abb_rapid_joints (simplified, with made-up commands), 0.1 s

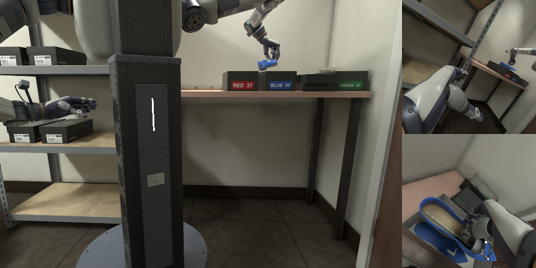R joints 44 116 -57 87 67 -81 93, 237 -806 975, -3 -8 -100, -36 -93 8, 0, tips 15 41 124, 24 53 125, 6 54 125, -11 43 56, -22 42 51. L joints -37 38 -4 116 131 -57 -46, 238 122 764, -30 -93 -24, -87 36 -34, 96, tips 15 12 123, 21 -106 124, 4 -106 125, -13 -107 122, -28 -104 102. Torso joints 601. Base. Camera -727 171 854, 85 -47 -21, -49 -87 0
T_ROB_R: MoveAbsJ [43.5,115.8,-57.1,86.8,66.8,-81.0,93.1], v10, fine, tool0;
T_ROB_R: g_MoveTo 0.0;
T_ROB_R: Set_thumb [14.6,40.8,124.2];
T_ROB_R: Set_index [23.5,53.0,125.4];
T_ROB_R: Set_middle [5.6,53.9,124.7];
T_ROB_R: Set_ring [-10.6,43.3,55.6];
T_ROB_R: Set_little [-22.2,42.1,51.1];
T_ROB_L: MoveAbsJ [-36.9,37.5,-3.8,115.6,130.8,-56.7,-45.7], v10, fine, tool0;
T_ROB_L: g_MoveTo 96.0;
T_ROB_L: Set_thumb [15.0,12.0,123.1];
T_ROB_L: Set_index [21.1,-105.7,124.2];
T_ROB_L: Set_middle [4.0,-106.2,125.3];
T_ROB_L: Set_ring [-12.5,-106.9,121.5];
T_ROB_L: Set_little [-28.1,-104.4,102.2];
Set_torso [600.9];
Set_base [0.0,0.0,0.0];

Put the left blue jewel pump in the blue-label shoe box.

T_ROB_R: MoveAbsJ [43.5,115.4,-57.8,86.6,66.6,-80.7,94.2], v80, fine, tool0;
T_ROB_R: Set_thumb [22.1,83.4,97.1];
T_ROB_R: Set_index [18.0,30.3,113.4];
T_ROB_R: Set_middle [4.8,34.7,113.0];
T_ROB_R: Set_ring [-10.3,42.8,55.6];
T_ROB_R: Set_little [-21.5,41.2,50.8];
T_ROB_L: MoveAbsJ [-37.0,37.5,-3.7,115.5,130.9,-56.8,-45.8], v10, fine, tool0;
